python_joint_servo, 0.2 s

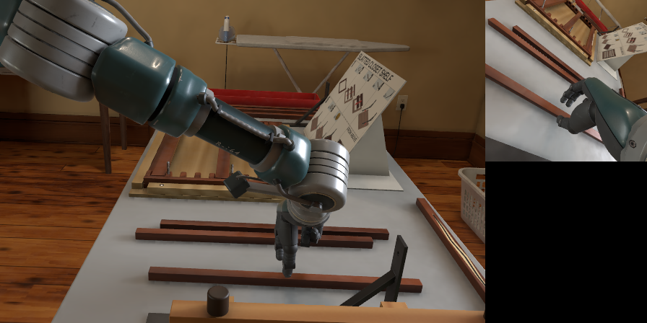R joints 72 74 -103 68 140 -59 -98, 469 -441 45, -1 0 -100, 37 93 0, 26, tips 15 26 124, 24 67 125, 6 67 126, -10 40 66, -22 39 59. Torso joints 734. Base. Camera 166 -991 464, 34 86 -38, 93 -35 5
arm.servo_j([1.263, 1.287, -1.789, 1.185, 2.441, -1.027, -1.706])
arm.gripper.move(0.026)
arm.move_thumb(0.015, 0.026, 0.124)
arm.move_index(0.024, 0.067, 0.125)
arm.move_middle(0.006, 0.067, 0.126)
arm.move_ring(-0.010, 0.040, 0.066)
arm.move_little(-0.022, 0.039, 0.059)
torso.move(0.734)
base.move(0.000, 0.000, 0.000)

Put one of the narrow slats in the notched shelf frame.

arm.servo_j([1.222, 1.263, -1.784, 1.157, 2.458, -1.001, -1.739])
arm.gripper.move(0.021)
arm.move_thumb(0.015, 0.030, 0.124)
arm.move_index(0.024, 0.064, 0.125)
arm.move_middle(0.006, 0.063, 0.126)
arm.move_little(-0.021, 0.039, 0.059)
